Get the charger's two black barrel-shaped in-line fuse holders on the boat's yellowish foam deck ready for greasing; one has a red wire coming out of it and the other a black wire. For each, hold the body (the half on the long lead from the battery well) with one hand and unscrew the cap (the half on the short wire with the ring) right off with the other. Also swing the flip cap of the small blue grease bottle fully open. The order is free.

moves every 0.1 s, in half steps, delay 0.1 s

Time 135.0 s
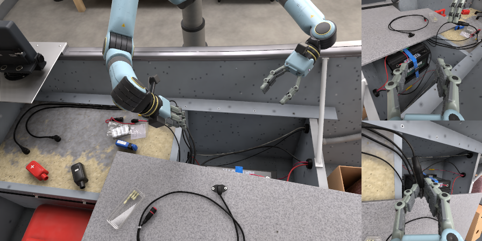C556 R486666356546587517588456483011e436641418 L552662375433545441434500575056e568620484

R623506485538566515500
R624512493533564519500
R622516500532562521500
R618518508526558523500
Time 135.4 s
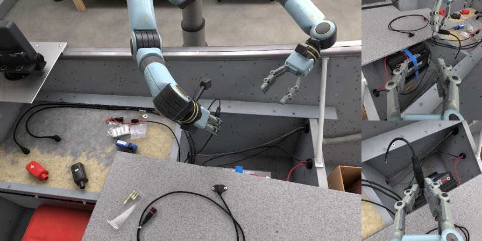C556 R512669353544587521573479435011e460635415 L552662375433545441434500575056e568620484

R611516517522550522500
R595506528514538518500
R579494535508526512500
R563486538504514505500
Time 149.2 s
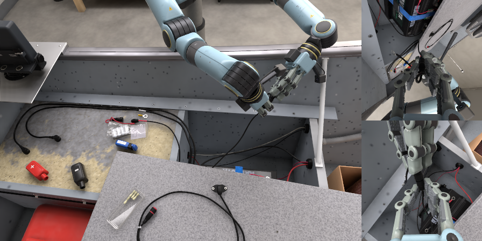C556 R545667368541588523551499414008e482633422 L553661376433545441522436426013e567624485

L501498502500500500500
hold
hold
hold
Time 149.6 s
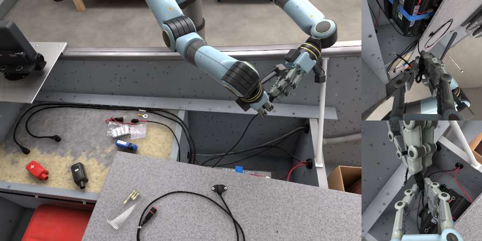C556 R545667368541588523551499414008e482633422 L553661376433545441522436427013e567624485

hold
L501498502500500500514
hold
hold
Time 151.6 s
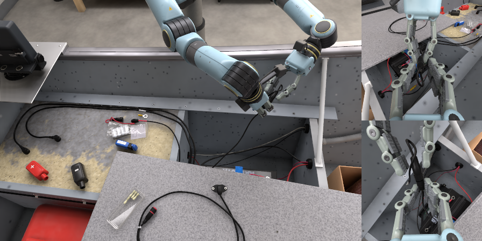C556 R545666367541588523551499414008e482633422 L553661376433546441446525581027e567623484

L501498502428550435500
L499500503428548435500
L496500501429548437500
L498498501444540449500
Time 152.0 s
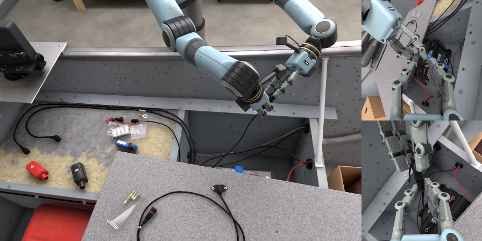C556 R545667367541588523551499414008e482633422 L552662376433545441499579561027e567624485

L500498500470522472500
hold
hold
hold
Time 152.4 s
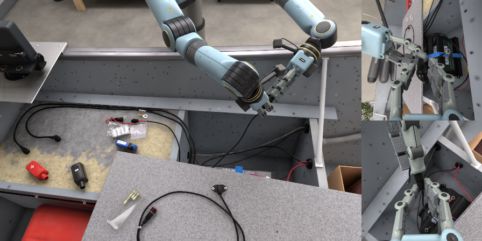C556 R545667367541588523551499414008e482633422 L552661376433545441515586550027e567623484

hold
L501498502500500500473
hold
hold
hold
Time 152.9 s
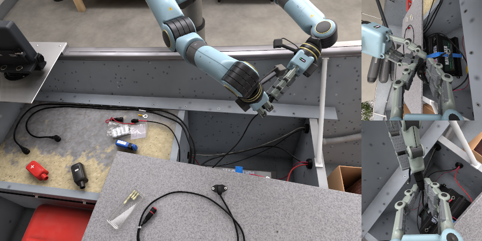C556 R545667367541588523551499414008e482633422 L553661376433545441515586549015e567623484

L498500501
hold
L499500503503498503500
L499500503527482525500
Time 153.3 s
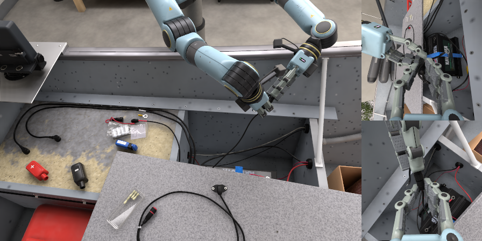C556 R545667367541588523551499414008e482633422 L553661376433545441514585550014e567623484

L499500503554462550500
L501498502568452562500
L499500503571452563500
L501500502572452565500
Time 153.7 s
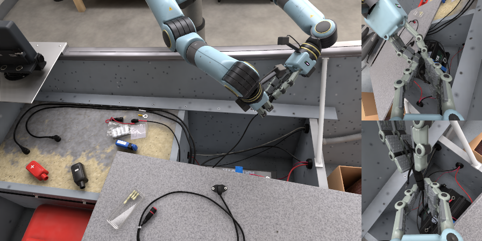C556 R545667368541588523551499414008e482633422 L553661376433545441464549579014e567624485

L499500503572452565500
L499500504573452563500
L499500504573452563500
L499500504572450565500
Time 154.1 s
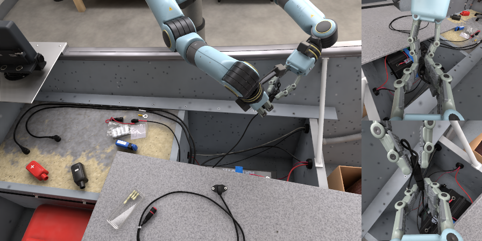C556 R545667368541588524551499414008e482633422 L553661376433545441428481567014e567624485

L499500503572450565500
L499500503572452565500
L499498504572452565500
L499498504573452564500
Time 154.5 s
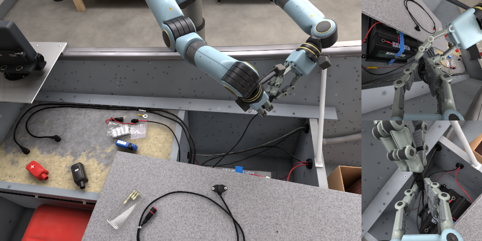C556 R545667368541588524552499414008e482633422 L553661376433545441437423513014e567625485

L499498504573452564500
L499498503571452563500
L499500503571452563500
L499498503572452565500
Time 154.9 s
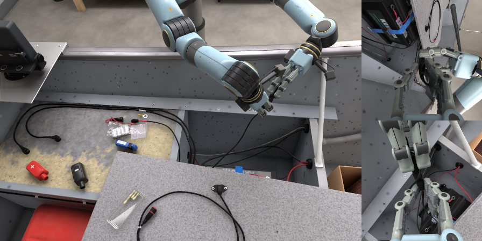C556 R545667367541588523551499414008e482633422 L553661376433545441485414451014e567624485

L499498504568454562500
L499498503545470540500
L501498502518488515500
hold
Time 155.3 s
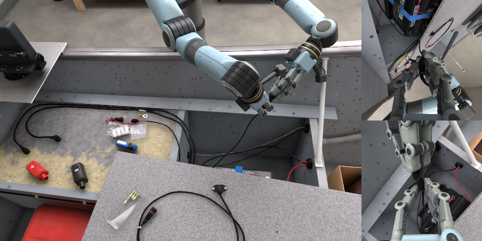C556 R545666367541588523551499414008e482633422 L553661376433545441522436426014e567625485

hold
hold
R489506493
R475512483499498498500
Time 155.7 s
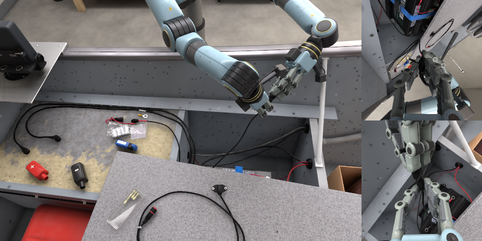C556 R544667367541588523551499414008e482633421 L553661376433545441522436426014e567625485

R458512476498494494500
R441508473497490490500
R419496478496480480500
R402482483493470471500 L498498501494504496500
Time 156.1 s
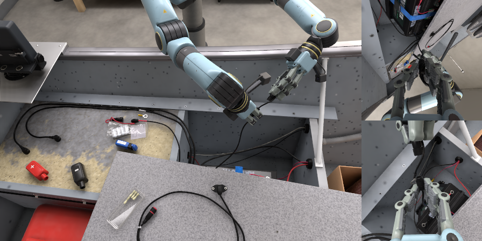C556 R532668362546585525558493419008e472635418 L553661376433545441522436426014e567625485

R389476490488462468500 L498498501470520474500
R384476493481460473500 L498498501446538450500
R382478498473458475500 L501498502434546439500
R379480503468456479500 L501498502432546438500
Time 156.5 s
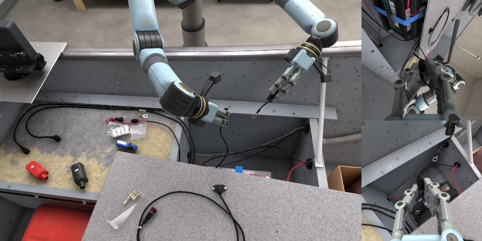C556 R508664360555579527574468441008e450640417 L553661376433546442484414451014e567624485

R378484514463450485500 L500500500430548439500
R380490524458446488500 L498500501430548439500
R385496535456442495500 L501498502432548438500
R392502543456436500500 L499498503431548436500
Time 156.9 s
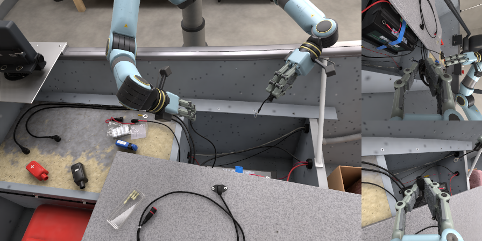C556 R482662365552583523586450486008e425642422 L553661376433545442438422511014e567624485

R403510550458432505500 L500498500429548437500
R413518556459430509500 L500500500432546438500
R426526558464430514500 L503500501432546438500
R432532558468428517500 L501498502435544441500
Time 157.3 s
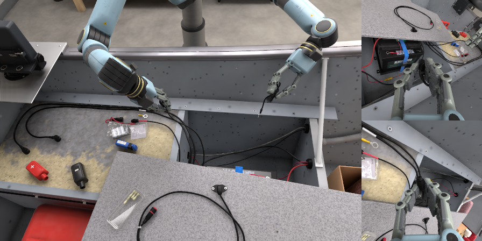C556 R464666376535592518581461544008e402637430 L553661376433546441427476564014e567625485

R438542554472428517500 L500498500459528465500
R443550550476428516500 L500500500486510488500
R446556541480432517500
R447558532482440516500
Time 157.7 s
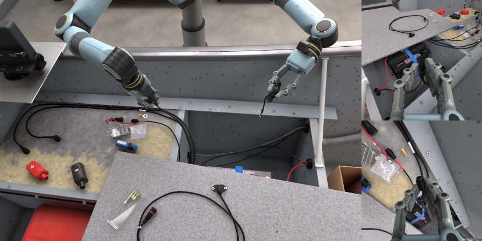C556 R451676387514598512550482585008e388628437 L553661376433545441434501575014e567625485

R455560523486452515500
R467560515489464512500
R480556509494478506500
R490548503497490503500
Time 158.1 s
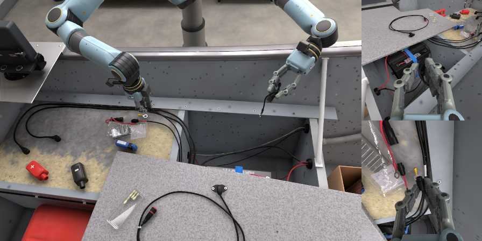C556 R444690390503600506525493597008e384627441 L553661376433545441434500575014e567625485

R496536501
R501524502
R501512502
R501508502
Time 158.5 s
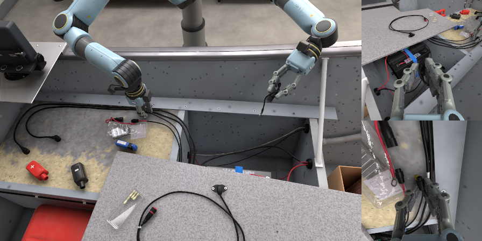C556 R444695390502600506524494597008e386633443 L553661376433545441434500575014e567625485

L500500500
hold
R500500500500500500500
hold
